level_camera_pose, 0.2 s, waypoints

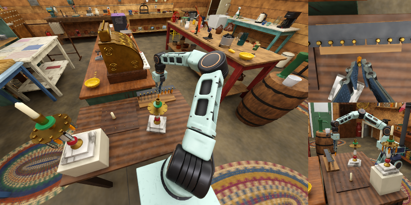R 39 572 650, -1 100 1, 87 0 50, 11. Base. Camera 1524, 0 74 67, 100 0 0
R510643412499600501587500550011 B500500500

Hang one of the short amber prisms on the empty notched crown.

R505638403499600500581501559007
